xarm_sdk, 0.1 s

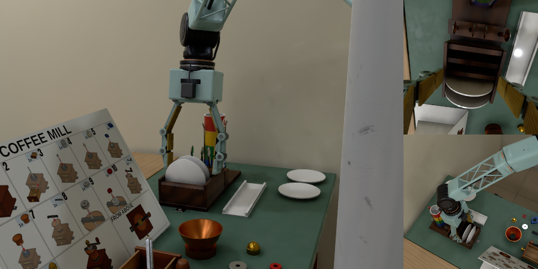R 882 407 96, -17 5 -98, -27 -96 0, 121. Base. Camera -204 278 454, 96 9 -25, 9 -100 -1
arm.set_servo_cartesian([881.5, 406.8, 95.9, -180.0, 10.3, -15.7])
arm.set_gripper_position(582)
base.move(0.0, 0.0, 0.0)

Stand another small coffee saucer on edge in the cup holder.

arm.set_servo_cartesian([881.5, 406.8, 113.9, -178.1, 7.2, -14.4])
